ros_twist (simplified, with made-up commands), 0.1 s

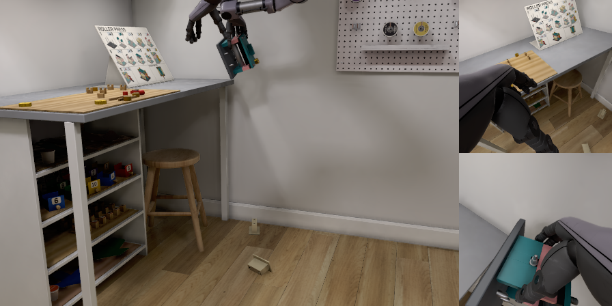R 290 -415 995, 8 -16 -98, 1 -99 16, 66, tips 15 -1 125, 24 86 125, 5 74 125, -13 76 121, -38 96 106. L 159 201 1015, -11 -40 -91, -98 21 3, 96, tips 15 12 123, 26 -105 124, 5 -106 125, -16 -106 122, -40 -102 103. Base. Camera -403 1636 998, 32 -92 -24, -94 -33 -1

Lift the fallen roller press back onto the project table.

right_twist: {linear: {x: 0.004, y: 0.000, z: -0.001}, angular: {x: 0.00, y: 0.00, z: 0.00}}
right_gripper: {position: 0.050}
right_thumb: {thumb_x: 0.000, thumb_y: 0.000, thumb_z: 0.000}
right_index: {index_x: 0.000, index_y: 0.000, index_z: 0.000}
right_middle: {middle_x: 0.000, middle_y: 0.000, middle_z: 0.000}
right_ring: {ring_x: 0.000, ring_y: 0.000, ring_z: 0.000}
right_little: {little_x: 0.000, little_y: 0.000, little_z: 0.000}
left_twist: {linear: {x: 0.000, y: 0.000, z: 0.000}, angular: {x: 0.00, y: 0.00, z: 0.00}}
left_gripper: {position: 0.096}
left_thumb: {thumb_x: 0.000, thumb_y: 0.000, thumb_z: 0.000}
left_index: {index_x: 0.000, index_y: 0.000, index_z: 0.000}
left_middle: {middle_x: 0.000, middle_y: 0.000, middle_z: 0.000}
left_ring: {ring_x: 0.000, ring_y: 0.000, ring_z: 0.000}
left_little: {little_x: 0.000, little_y: 0.000, little_z: 0.000}
cmd_vel: {linear: {x: 0.043, y: 0.001}, angular: {z: -0.05}}
